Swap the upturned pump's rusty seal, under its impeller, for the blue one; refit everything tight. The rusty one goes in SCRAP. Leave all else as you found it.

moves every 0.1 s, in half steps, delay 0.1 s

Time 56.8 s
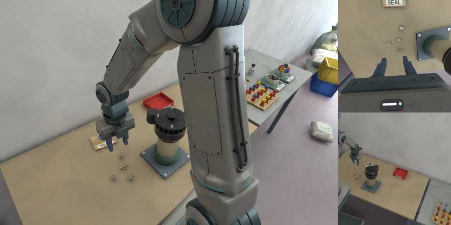C541 R471633363500600500579500561044e515511320

R567420540498494500500
R578434546
R585450552500494498500
R591468555
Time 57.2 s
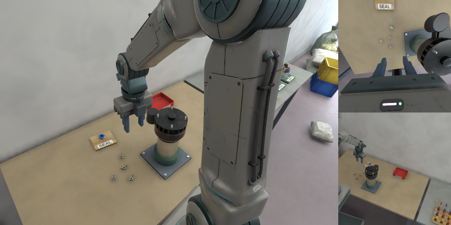C541 R486619372500600500577500564044e524507313

R597482556500494500500
R598492559500494500500
R598500559500494500500
R585520552500496500500
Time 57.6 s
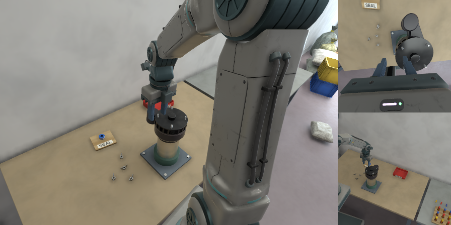C541 R506617384500600500574500567044e528508315

R564544537500496500500
R538550522500496498500
R516530509
hold
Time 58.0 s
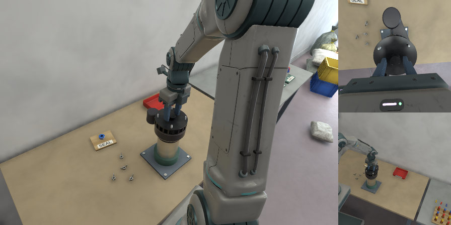C541 R516625389500600500572500569044e529510322

hold
hold
R498500502
R496500501500500500460
R496500501500500500460
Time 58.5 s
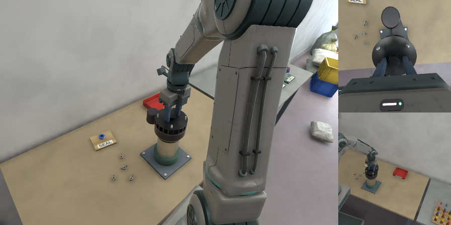C541 R515624389500600500572500569029e529510322

R498500500500500500471
hold
R500498500
R500490500
R500480500
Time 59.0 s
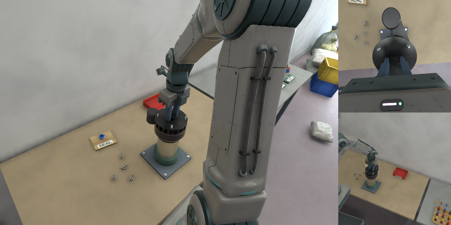C541 R515624389500600500572500569028e529510322

R500468500
R500460500
R500448500
R495442497
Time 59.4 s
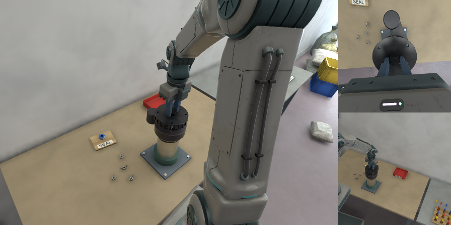C541 R515616389500600500572500569028e530508317

R471448480
R445462458
R420480441
R408496432
